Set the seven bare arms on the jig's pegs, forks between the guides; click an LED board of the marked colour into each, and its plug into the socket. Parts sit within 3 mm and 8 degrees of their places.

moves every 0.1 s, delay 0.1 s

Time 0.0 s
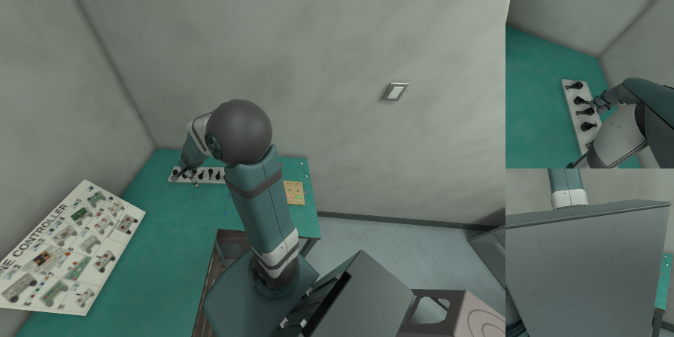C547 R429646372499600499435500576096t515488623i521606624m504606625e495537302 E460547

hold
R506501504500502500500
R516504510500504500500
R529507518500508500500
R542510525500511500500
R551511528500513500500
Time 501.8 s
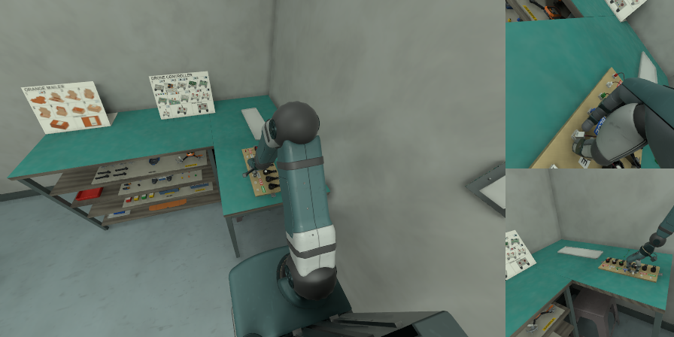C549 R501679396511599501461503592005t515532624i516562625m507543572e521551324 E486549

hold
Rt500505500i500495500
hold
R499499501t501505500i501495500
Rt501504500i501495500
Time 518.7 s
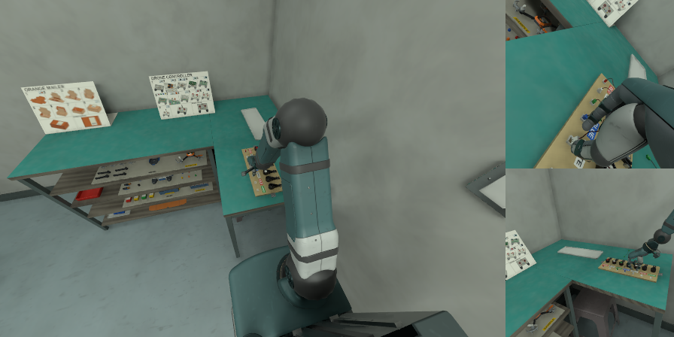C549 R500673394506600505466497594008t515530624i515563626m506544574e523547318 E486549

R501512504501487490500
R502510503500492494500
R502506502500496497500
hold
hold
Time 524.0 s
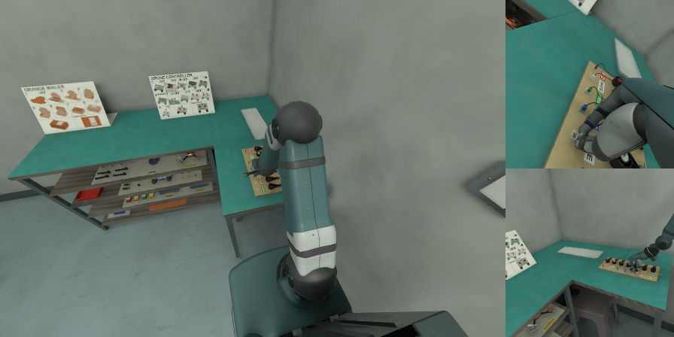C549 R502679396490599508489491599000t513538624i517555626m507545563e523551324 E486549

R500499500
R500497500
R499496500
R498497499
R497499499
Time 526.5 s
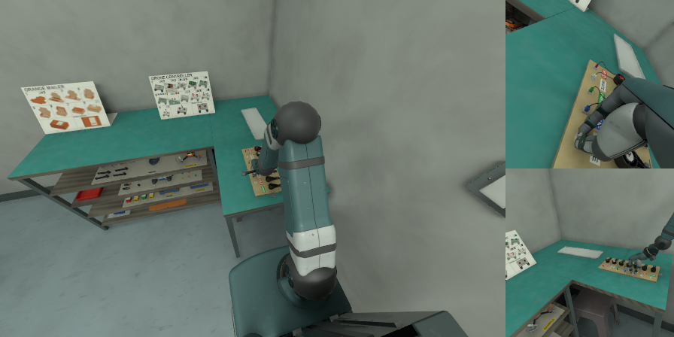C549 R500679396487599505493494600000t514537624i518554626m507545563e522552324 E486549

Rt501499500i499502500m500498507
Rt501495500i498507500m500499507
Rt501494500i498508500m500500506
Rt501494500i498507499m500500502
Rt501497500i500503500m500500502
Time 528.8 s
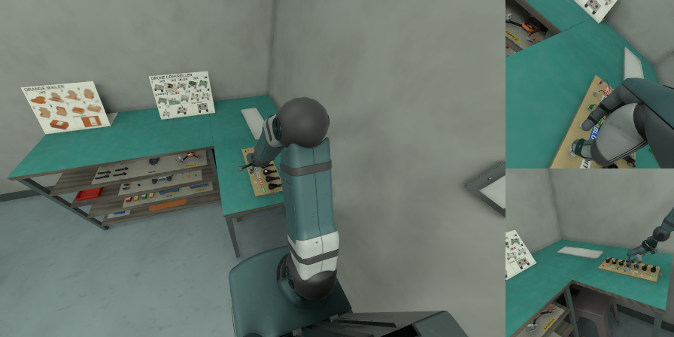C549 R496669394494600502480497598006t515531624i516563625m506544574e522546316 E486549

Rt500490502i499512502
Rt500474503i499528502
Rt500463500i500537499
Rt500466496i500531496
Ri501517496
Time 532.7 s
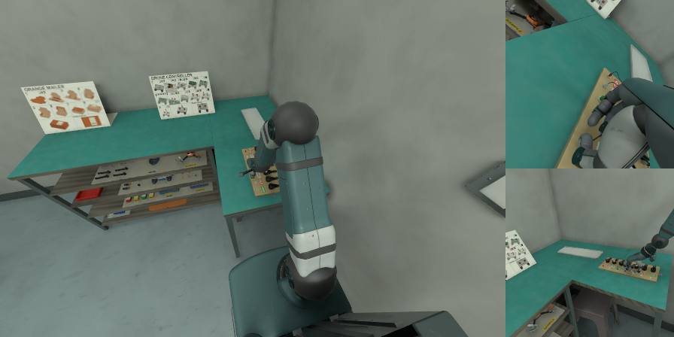C549 R497678395496600502478497597005t518532607i518562608m506544574e521551323 E486549

R509508502499502500500
R509506502
R506503501500501500500
hold
hold
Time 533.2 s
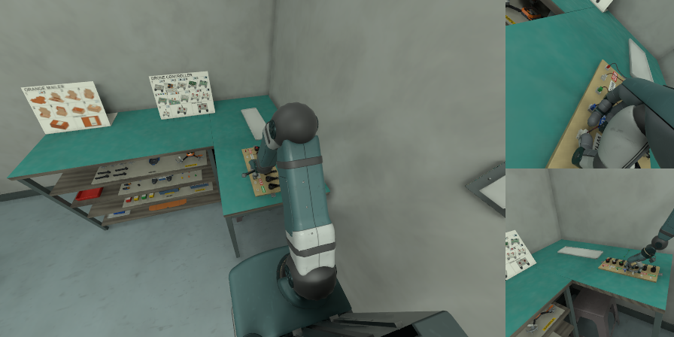C549 R500681396497600502480497598005t518532607i518562608m506544574e522553326 E486549

hold
Rt500505500i500495500
hold
hold
Ri501495500
Ri501495500
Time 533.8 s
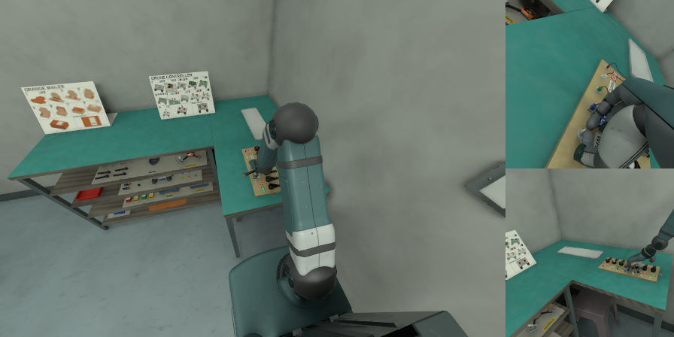C549 R501681396497600502480497598000t518537607i518557608m506544574e522553326 E486549

Rt500496500i501495500
Rt500498500i500499500
Rt501509495i501491495m500500499
Rt502520488i503484488m500500497
R501501500t504525482i506478482
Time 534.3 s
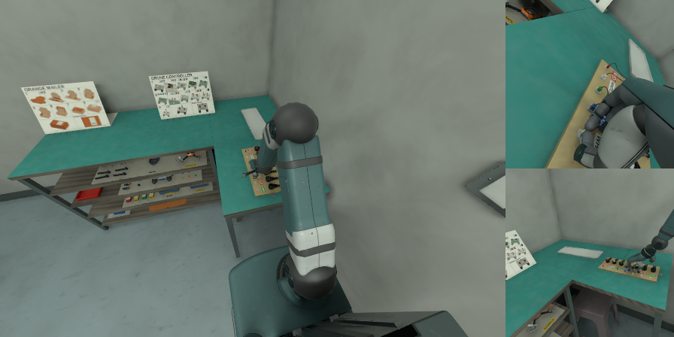C549 R501681396497600502480497598000t518536607i519553608m506543574e522553326 E486549

R501504500t504526482m500500497
R501508499m500500497
R501511499m500500497
R501513498m500500497
R501511498
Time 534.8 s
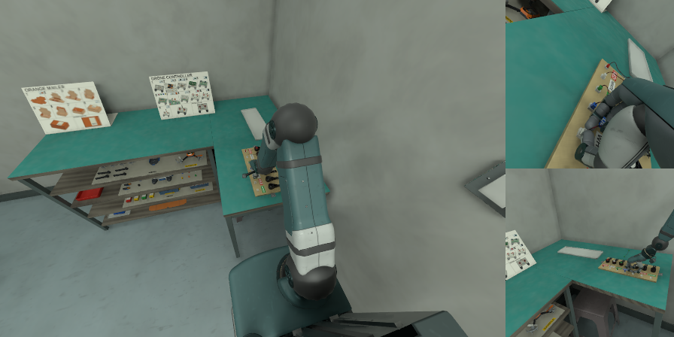C549 R501682397497600503480497598000t517537606i519554608m507544569e521553327 E486549

Ri506476481m500500497
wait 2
R500507498t504524483i506477482m500500498
R500503499t502516491i503486489m500500501
R499500500t501502498i500502497m500500502
R499499500t500493500i499511499m500500508
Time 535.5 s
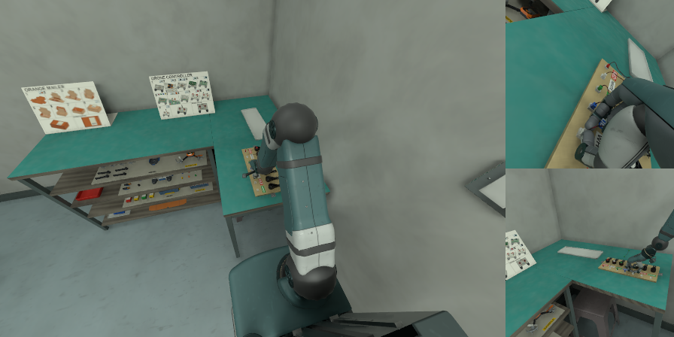C549 R501682396497600502480497598000t517537606i519554608m507544565e522553326 E486549

R499498500t500491501i498512500m500499507
R499497500t500490502m500500505
R496497499500499500500t500496501i499503501m500500502
R492495498500498500500m500501502
R490483498500498500500
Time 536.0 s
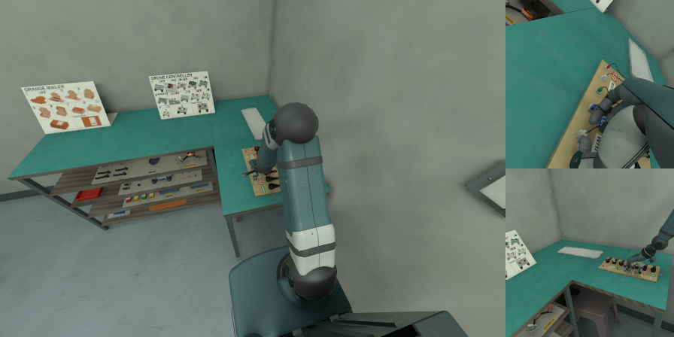C549 R499681396497600502479497598011t517528607i517566608m507543573e521552325 E486549

R494472499
R511469506500502499500
R530475515499505498500
R547486522499508498500
R557495524499510498500
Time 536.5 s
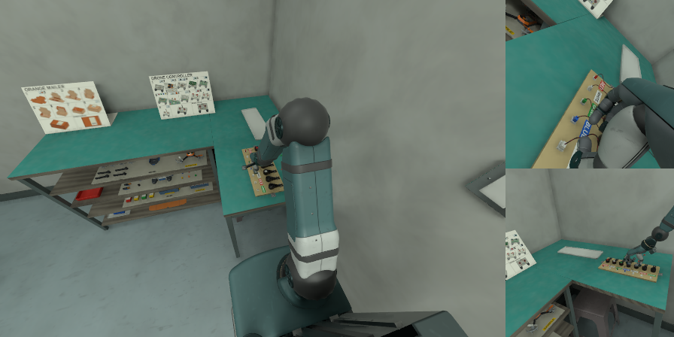C549 R503669398498600502481498598011t517528607i517565608m507544574e525546319 E486549

R563500522499511498500
R565500519498510497500
R567500516498510497500
R568500513499510498500
R568500509499510498500
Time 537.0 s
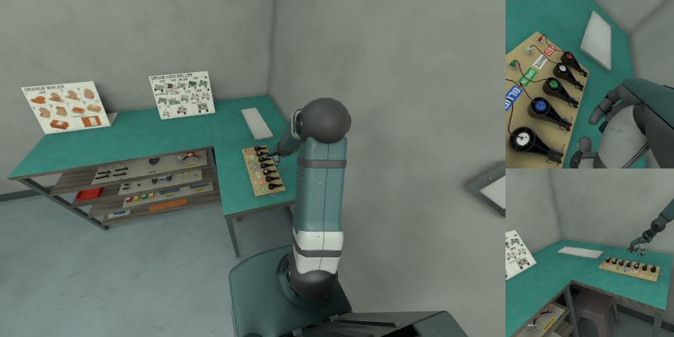C549 R538668410502600498501502600011t517528607i517565608m507544574e539550323 E486549

R568500505498510498500
R567501502498510498500
R563502500499509498500
R546508498499506498500
R527514498500503499500
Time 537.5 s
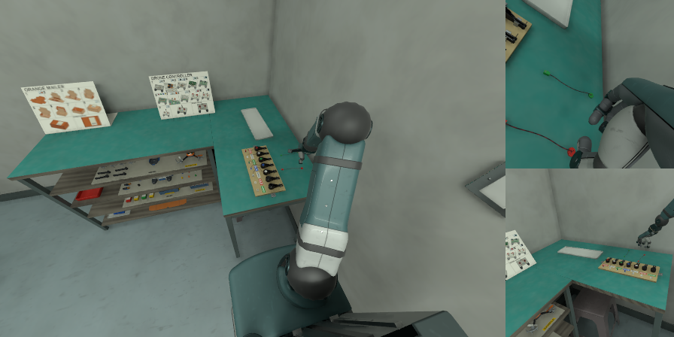C549 R570668412504600495519504598011t517528607i517565608m507544574e551553326 E486549

R512511498
R504504499
R501500499500500500500
hold
R500502500
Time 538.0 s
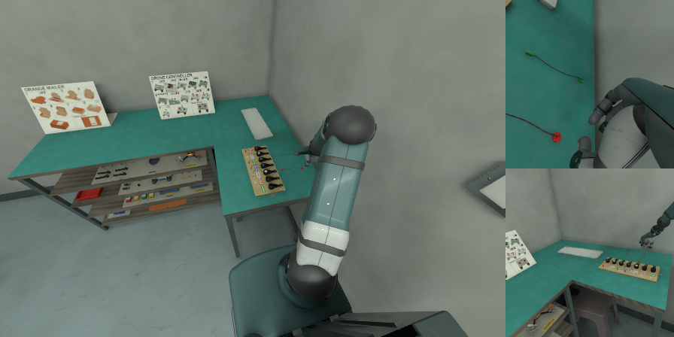C549 R575672412505600495520504598011t517528607i517565608m507544574e552555327 E486549

R498511500500498499500
R495522501499495498500
R494529501499495497500
R494528501500495498500
R496522500
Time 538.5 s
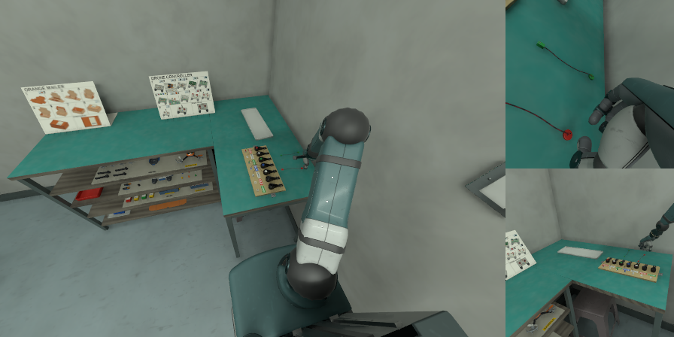C549 R573680412508600494516505599011t517528607i517565608m507544574e553559331 E486549

R498515500
R499508500500500500500
R500503500
hold
hold
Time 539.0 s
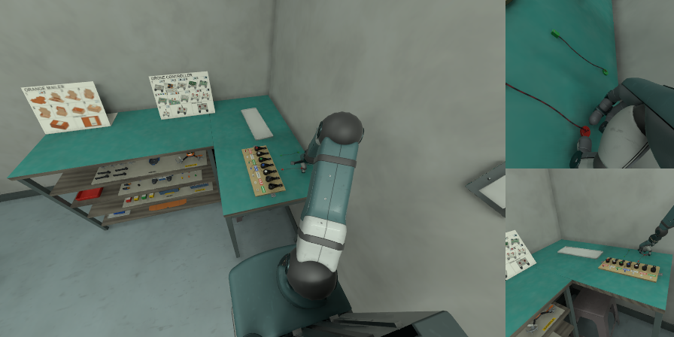C549 R572687412509599495513504599011t517528607i518565607m507544574e553563334 E486549

Rt500505499i500495500
hold
Rt500505500
Ri500496500
R500501499i500496500
Rt500496500i500496501
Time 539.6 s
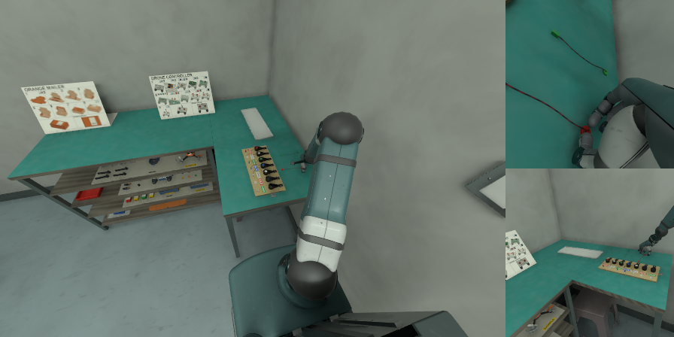C549 R572687412509599495513504599003t517534606i518559607m507544574e553563334 E486549

Ri500498501
Rt500501499i500499499m500500499
Rt501505498i501498498m500500497
hold
Rm500500497
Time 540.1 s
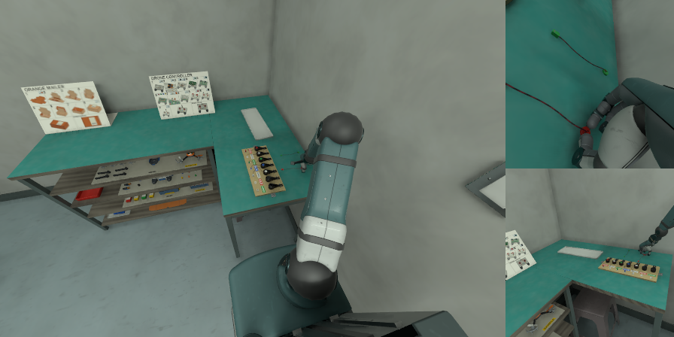C549 R572687412509599494513504599002t518533606i519557607m507544573e553563334 E486549

Rt500503499m500500497
Rm500500497
Ri500497499m500500497
hold
Rm500500497
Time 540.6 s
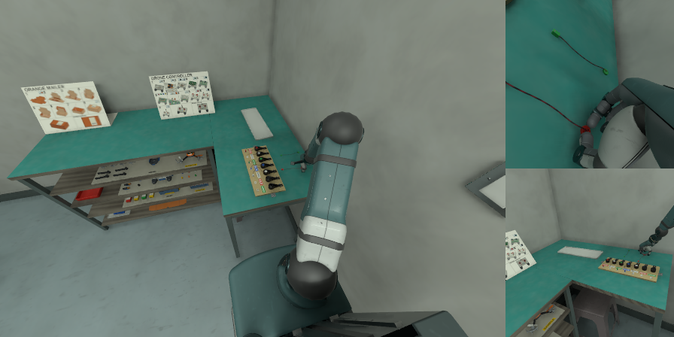C549 R572687412509599494513504599002t518534606i519558607m507544569e553563334 E486549

hold
R500496500
R500486500m500500498
R500472500
R500459500
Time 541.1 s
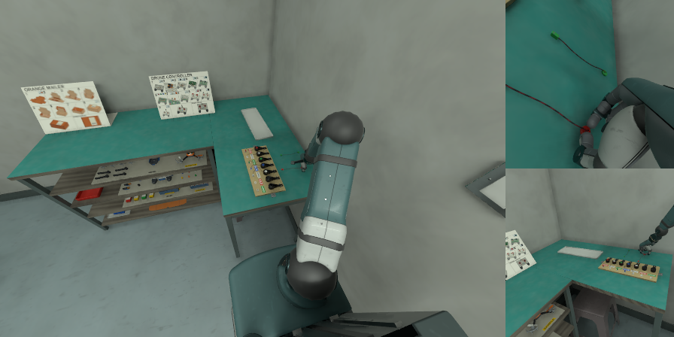C549 R572683412509599494513504599002t517534606i519558607m507544565e552559331 E486549

R497452499
R490450498500499501500
R475460493500498502500
R457475487500498504500
R444490481500497505500
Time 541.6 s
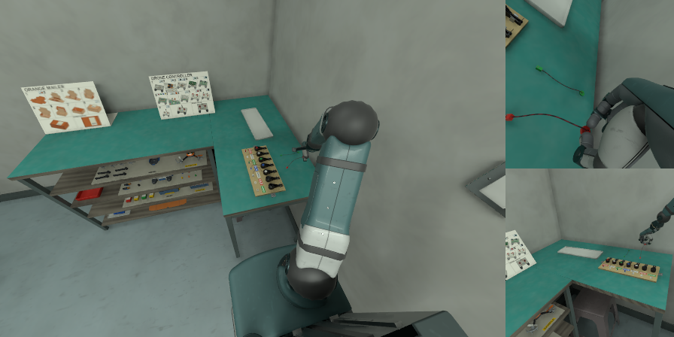C549 R567662411508600495512504599002t517534606i518558607m507544564e548549321 E486549

R439497476501497505500
R439500473501496506500
R440500469500496506500
R446506469499497506500
R453515471499497505500
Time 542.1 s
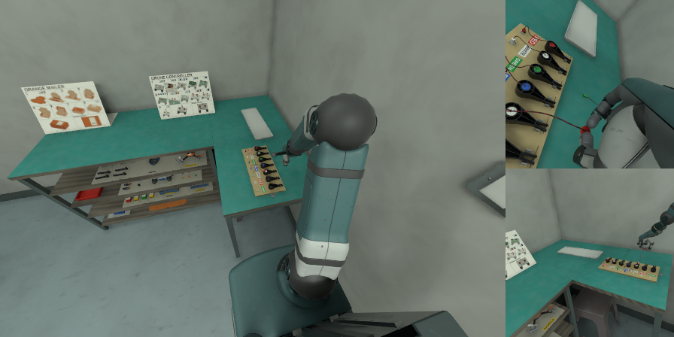C549 R538659397499600496506504600002t517534606i518558607m507544564e537541310 E486549

R466524479500498504500
R482529490
R494524497
R498512499
hold
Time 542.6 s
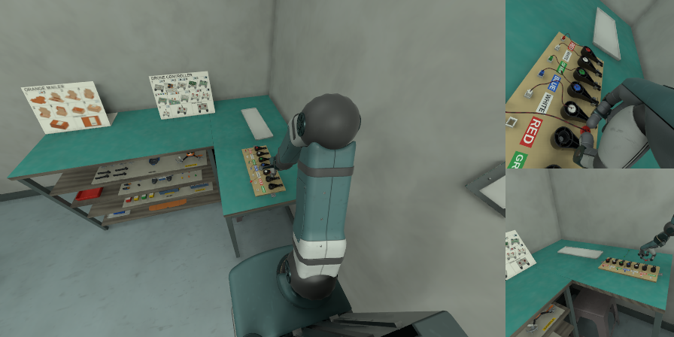C549 R524671388494600496503504600002t517534606i519558607m507544564e533543314 E486549

hold
R500500501
hold
hold
hold
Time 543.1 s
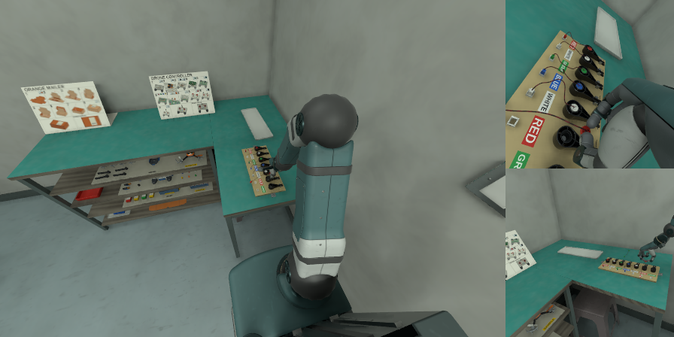C549 R524671388494600496503504600002t517534606i519558607m507544564e533543314 E486549

R497508500500499500500
R494516499
R494518499499498500500
R496515499
R498511499
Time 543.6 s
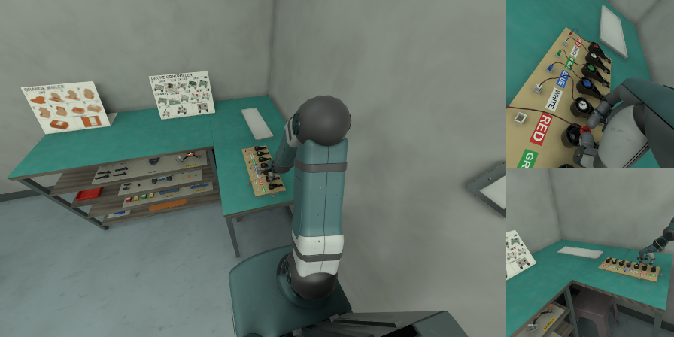C549 R522676388494600495501505600002t517534606i519558607m507544564e532545318 E486549

R499508500
hold
hold
hold
hold
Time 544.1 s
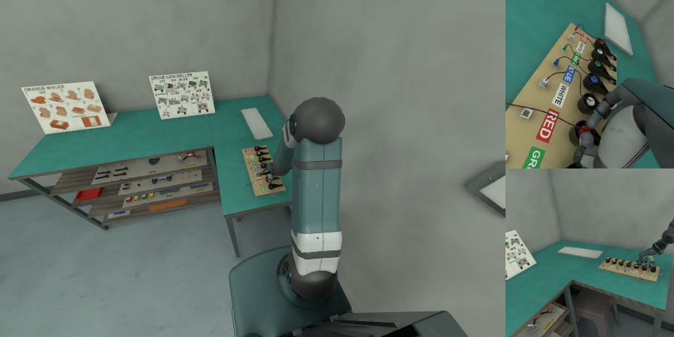C549 R521679388494600495500505600002t517534606i518558607m507544564e531548321 E486549

Rt500502499
Rt500501500i500499500
Rt500498500i500502500
Rt500496500i500504500
Rt500495500i499506500m500500501
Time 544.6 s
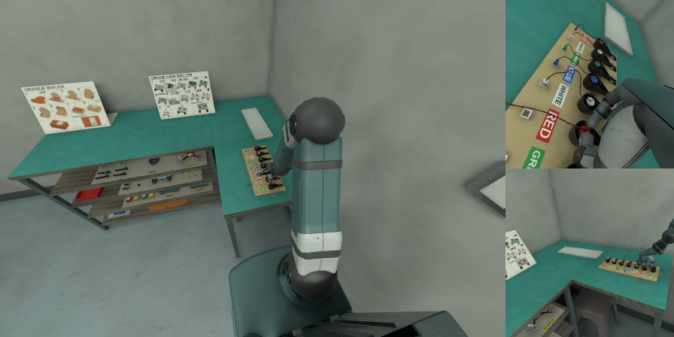C549 R521679388494600495500505600003t517533606i518558607m507544564e531547321 E486549

Rt500498500m500499505
Rt500499500m500500506
Rm500500506
Rm499500505
R500498500
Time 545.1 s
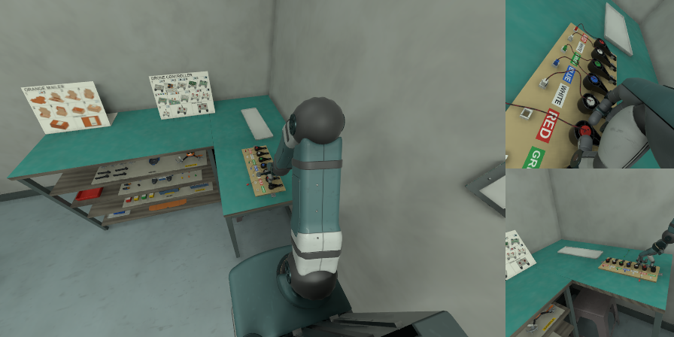C549 R521679388494600495501505600009t517530606i518564608m507544571e531548321 E486549

R500496500
R500494500m500500502
R500492499502500500500
R500489498507500500500
R500488498511500501500
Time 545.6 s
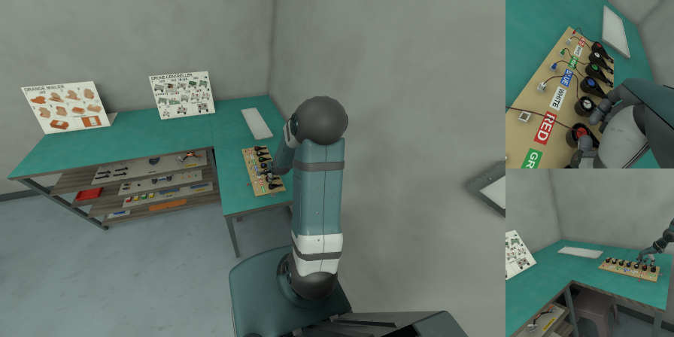C549 R521676388494600497500503600008t517530606i518564608m506543574e531546319 E486549

R500491497513500501500
R499494497513500501500
R499495497513500501500
R499496498513500501500
R500497498514500501500
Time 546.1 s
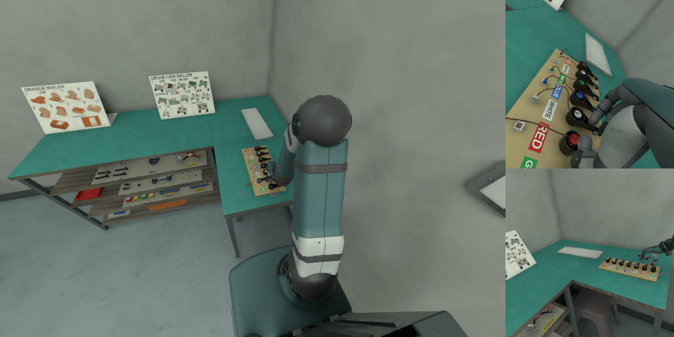C549 R521672387492598521501479598009t517530606i518564608m506543574e532544316 E486549

R500497498512500501500
R500498498507500500500
hold
R500500500500500500500
hold
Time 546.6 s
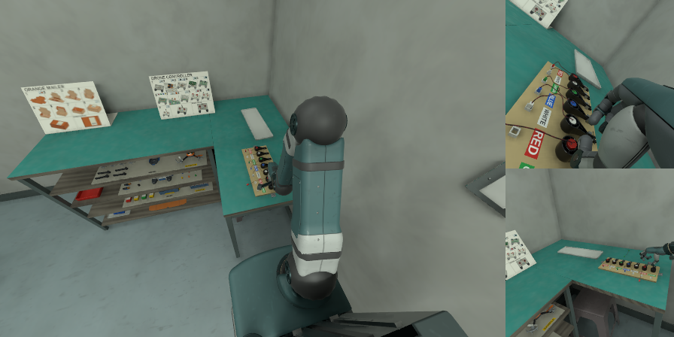C549 R521670387491594534501466594009t517530606i518564608m506543574e531546319 E486549

R500500500
Rt502501501i500502501
Rt520511503i499513508m500501512
Rt540528497i498543509m498521541
Rt545545485i505566496m497571548
Rt529555471i508559486m498603519
Rt503551467i509537480m500586491
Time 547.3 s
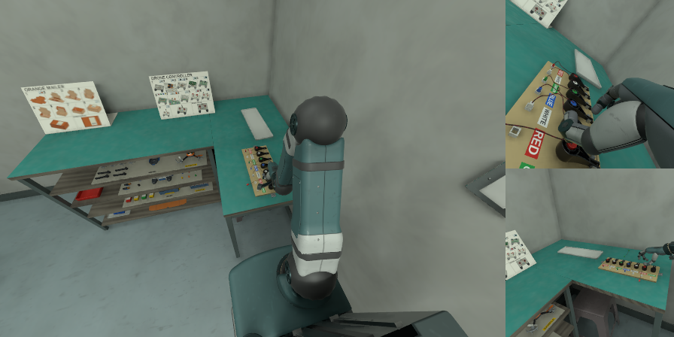C549 R521671387491594534501466594016t555552606i516605618m504563616e531546319 E486549

Rt489534477i506515488m501543480
Rt492514489i503504496m501510492
Rt495498502i496484514m500486509
Rt495481512i491452528m500440517
Rt485467514i492422525m501405489
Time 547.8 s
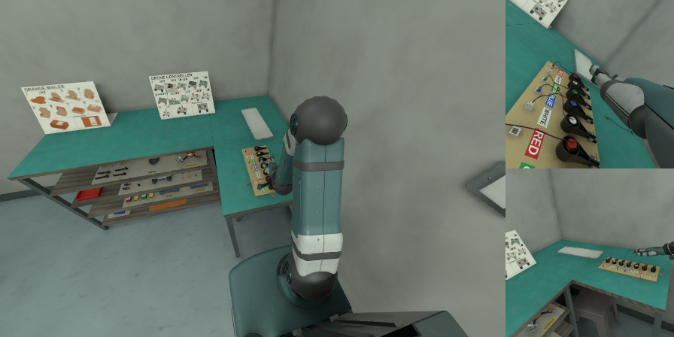C549 R521671387491594534501466594024t560602574i525638602m504644611e531546319 E486549

Rt473456506i497422510m502416457
Rt470460496i500450499m501455451
Ri500482497
Rt488486496i500497499m501499492
Rt495495498i499502501m501500497
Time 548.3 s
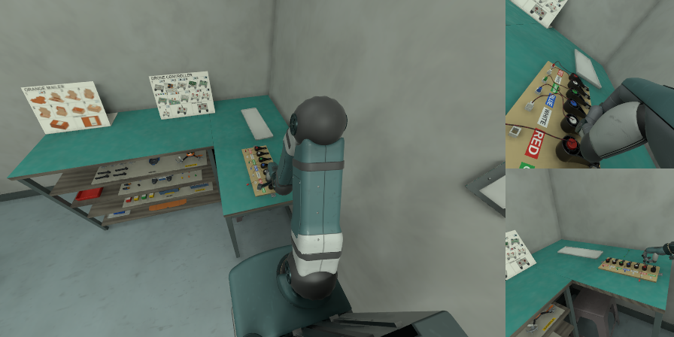C549 R521671387491594534501466594000t528550583i517551625m505544577e531546319 E486549

R500502500t497497498i500497499
R500508500
R501513501
R501513501i500497499
R501510500
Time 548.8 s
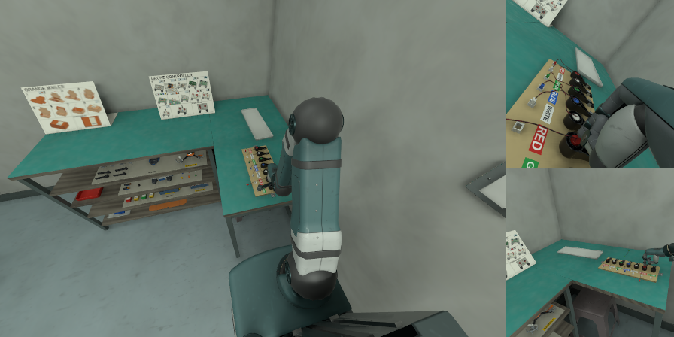C549 R521673387491594534501466594000t521544580i517549625m506544574e531548322 E486549

R500508499
R500510499i500499500
R500514499
R500516500
Ri500499500
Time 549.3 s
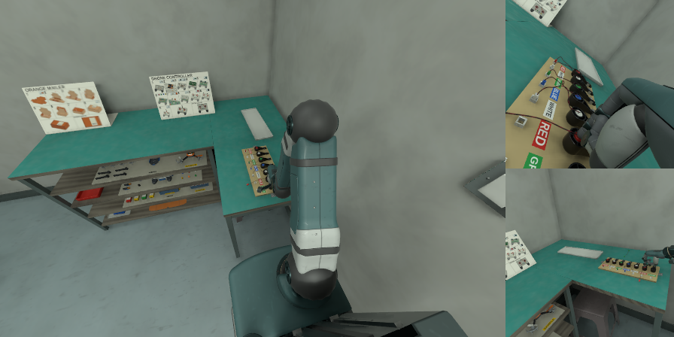C549 R521676388491593535501464593000t521544580i517548625m506544574e531551326 E486549

hold
Ri500501500
hold
R500516500i500502501
R500517500
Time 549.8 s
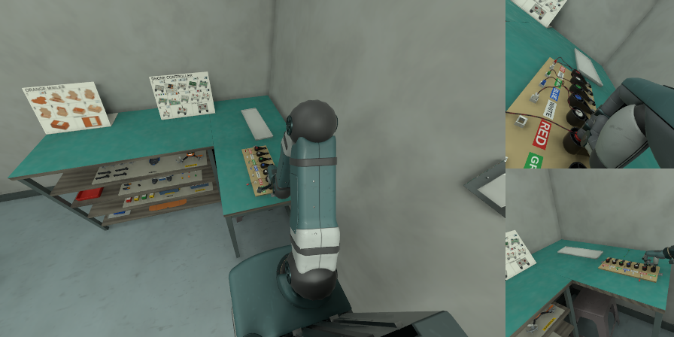C549 R521676388491593536501464593000t521544580i517547624m506544574e531551326 E486549

R500518500
hold
hold
R500520501
R500522501i499500500
hold
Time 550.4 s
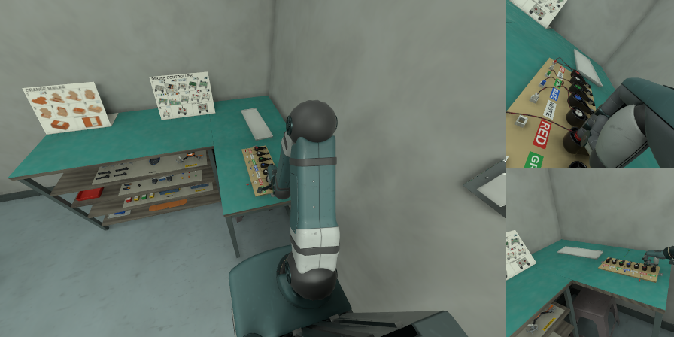C549 R521676388491593537501463593000t521544580i517549625m506544574e531552327 E486549

hold
hold
R500523501
hold
hold
Ri500499500
R500523500
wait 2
